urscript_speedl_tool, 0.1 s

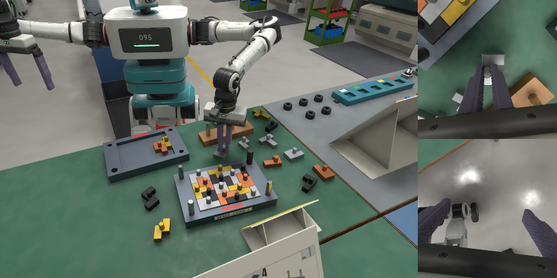R -623 419 841, 0 100 0, -97 -1 24, 128. L 43 603 696, 0 100 0, -96 0 28, 13. Base. Camera 638, -1 63 78, 100 2 0

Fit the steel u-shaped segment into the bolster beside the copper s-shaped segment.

speedl(in_tool([0.000, 0.000, 0.000, 0.00, 0.00, 0.00]), a=5) # right
rq_move(0) # right
speedl(in_tool([0.000, 0.001, -0.010, 0.00, 0.00, 0.00]), a=5) # left
rq_move(255) # left
set_base([0.000, 0.000, 0.00])
